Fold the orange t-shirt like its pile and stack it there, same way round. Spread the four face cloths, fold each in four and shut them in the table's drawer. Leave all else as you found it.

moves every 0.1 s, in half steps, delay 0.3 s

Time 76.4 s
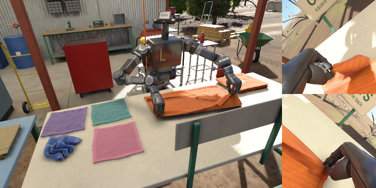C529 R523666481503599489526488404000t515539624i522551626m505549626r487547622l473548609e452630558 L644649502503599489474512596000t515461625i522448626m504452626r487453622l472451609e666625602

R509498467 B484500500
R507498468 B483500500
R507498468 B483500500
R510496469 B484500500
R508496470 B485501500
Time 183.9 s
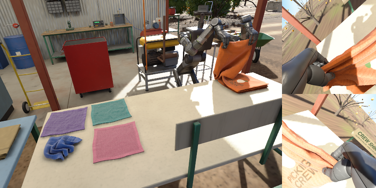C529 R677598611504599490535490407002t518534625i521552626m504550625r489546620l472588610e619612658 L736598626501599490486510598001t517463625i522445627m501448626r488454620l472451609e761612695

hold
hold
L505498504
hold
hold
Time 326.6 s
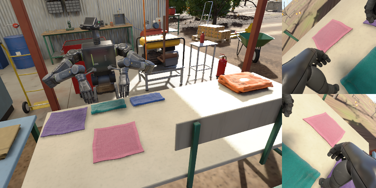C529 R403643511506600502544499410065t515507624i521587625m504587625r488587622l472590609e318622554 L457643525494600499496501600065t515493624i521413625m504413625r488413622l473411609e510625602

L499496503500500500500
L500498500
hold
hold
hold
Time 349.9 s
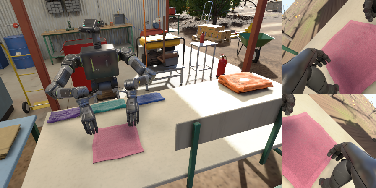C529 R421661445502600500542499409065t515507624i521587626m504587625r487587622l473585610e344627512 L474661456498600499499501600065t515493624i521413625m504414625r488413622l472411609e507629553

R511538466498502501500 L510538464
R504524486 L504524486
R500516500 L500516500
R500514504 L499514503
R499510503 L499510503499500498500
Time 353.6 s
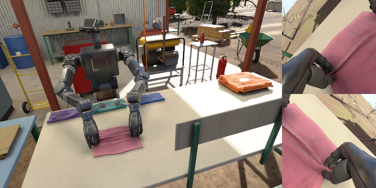C529 R425675433501600498541498409008t515528625i522550625m504551626r488549622l472590609e358629512 L477675444500600498501502600007t515469625i521447626m504447626r487453622l473450610e494629546

Rt506544478i498476488m501488493l501498501 Lt505456478i497523488m501511493
Lt507453473i496526486m501513492
Rt506542478i498476487m500487493l500498501 Lt507454474
Rt506542477m500486493
Rt505543477i497475486l500499500 Lm501514493
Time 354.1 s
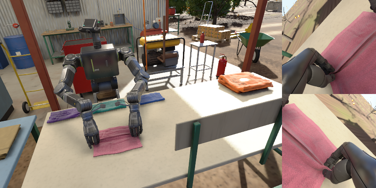C529 R425675433501600498541498409003t515531624i520549625m505550625r488548622l473589609e358629512 L477675444500600498501502600001t515466625i522450626m505449626r487453622l473452610e494629546

Rt505543477m500485492l500501500
hold
Rt506543477m502485492 Lt507455474i496528485
Lm504513493
hold
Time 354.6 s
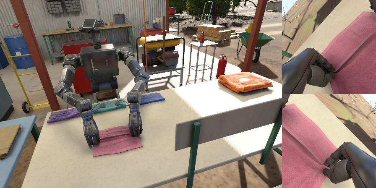C529 R425675433501600498541498409002t516532624i521549625m503550626r488547622l472586610e358629512 L477675444500600498501502600000t515464624i522449626m501450626r487453622l473452610e494629546

hold
Rt506544476
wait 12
R494498501 L504496502501500502500
R494488501502500499500e494490497 L504488502
R496480500e493486495 L502478503501500502500
R497472502501500497500 L500472504
R496470505 L500470504499500503500
R498470504501502497500 L502470503
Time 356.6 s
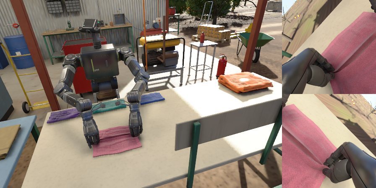C529 R425675433501600499541498409001t516533624i521549625m503550626r488547622l472588610e358629512 L477675444499600498501502600000t515463624i522448626m501450626r487453622l473452610e495629546

R498472501 L502472503499500503500e505482497
R498472501502500499500 L499472503499500503500e504482495
R497460502502498499500 L499460505501498502500
R496448505503498498500 L499448510502498503500
R496438505502498496500 L499436510502498503500
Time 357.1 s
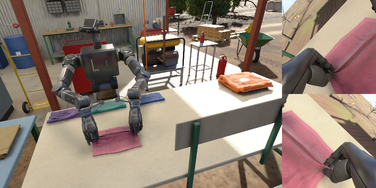C529 R424668433503600499540498408001t516533624i521549625m503550626r488547622l472588610e356625511 L477668444497600498501502600000t515463624i522448626m501450626r487453622l473452610e497626546

R499436505501496497500 L500438512502496503500
R499438505502496499500 L500438512
R499438505503496498500 L498438513501498502500
R499438505 L497438511501498502500
R497444506502498499500 L497442511501498502500
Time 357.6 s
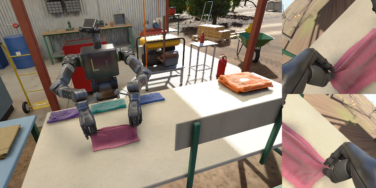C529 R424655434505600501542499409001t516533624i521549625m503550626r488547622l472588610e355620509 L477655446495600499498501600000t515463624i522448626m501450626r487453622l473452610e499621546

R498460504 L498462508501498502500
L500482504
hold
hold
hold
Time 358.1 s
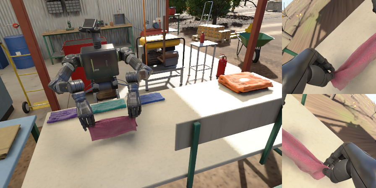C529 R424643434506600502544499410001t516533624i521549625m503550626r488547622l472588610e355615508 L476643448493600499497501600000t515463624i522448626m501450626r487453622l473452610e500617545

R491498533 L491498533
R483496563502500499500e447518505 L485496562
R480496581e435522507 L482496582503500501500e552524537
R480494581503498501500 L482494582
R481498580 L481498580
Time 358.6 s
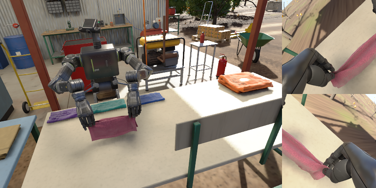C529 R424643436506600503544500410001t516533624i521549625m503550626r488547622l472588610e354615508 L476643449493600499496500600000t515463624i522448626m501450626r487453622l473452610e501617546

R480496578503500501500 L481498580503500501500
R479498579 L481496580
R479496579504500500500 L481496580
R479496579 L481496580503500501500
R480496578 L481498580504500502500
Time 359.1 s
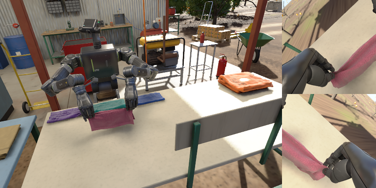C529 R418642457506600504544500410001t516533624i521549625m503550626r488547622l472588610e337621511 L471642470493600500496499600000t515463624i522448626m501450626r487453622l473452610e514624557

R481496580 L481498580
R481496580503500501500e468502512 L481498580e526504529
R480496581 L483496579503502501500
R481498575504500500500 L482498577
R486502559505500501500 L487504561505500501500
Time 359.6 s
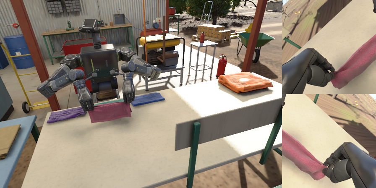C529 R414642476507600505544502410001t516533624i521549625m503549626r488547622l472588610e328624514 L466642489492600501496498600000t515463624i522448626m501450626r487453622l473452610e521627564

R490508538 L491508540505500501500
R493514527506498503500 L494512526507500500500
R493516520 L495514519506500499500
R499516503504500502500 L499518503504500500500
R505520481504500502500 L505520481504500500500
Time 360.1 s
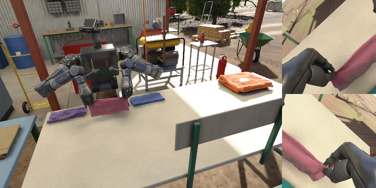C529 R410642489506600507544504410001t516533624i521549625m503549626r488547622l472588610e324625516 L463643503491600504496496600000t515463624i522448626m501450626r487453622l473452610e523628568

R509524467 L509524467
R509524463504500502500 L510524462504500500500
R509524463503500501500 L509524463
R509522463503500501500 L509522463503500501500
R509528460503500501500 L510528462503500501500
